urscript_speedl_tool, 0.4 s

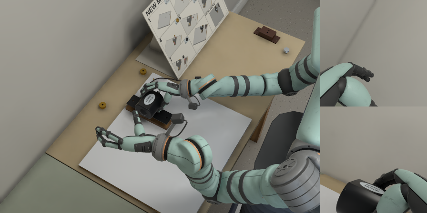R -34 1251 906, -65 72 -25, -73 -50 46, 61, tips 12 0 105, 17 73 105, 3 74 105. L -103 920 606, -52 17 84, 85 1 53, 81, tips 13 10 103, 18 -89 104, 3 -89 105. Base. Camera 1336, 0 82 58, 100 0 0

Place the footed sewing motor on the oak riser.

speedl(in_tool([-0.008, -0.010, 0.015, 0.01, 0.01, -0.01]), a=5) # right
rq_move(110) # right
set_thumb([0.000, 0.000, 0.000]) # right
set_index([0.000, 0.000, 0.000]) # right
set_middle([0.000, 0.000, 0.000]) # right
speedl(in_tool([0.000, 0.000, 0.000, 0.00, 0.00, 0.00]), a=5) # left
rq_move(0) # left
set_thumb([0.000, 0.000, 0.000]) # left
set_index([0.000, 0.000, 0.000]) # left
set_middle([0.000, 0.000, 0.000]) # left
set_base([0.000, 0.000, 0.000])
